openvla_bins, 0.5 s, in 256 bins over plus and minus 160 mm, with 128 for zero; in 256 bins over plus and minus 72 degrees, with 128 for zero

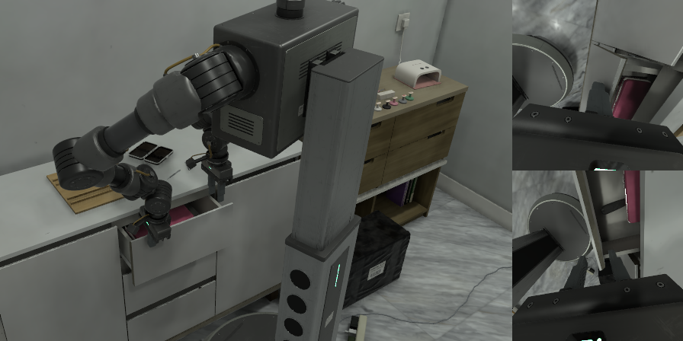R -127 75 1792, -6 84 54, -59 -46 66, 40. L -312 215 1689, -22 68 70, -55 -67 49, 0. Base. Camera 1828, 6 -84 -54

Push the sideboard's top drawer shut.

128 128 128 128 128 128 92 98 106 160 133 126 131 0 128 128 128
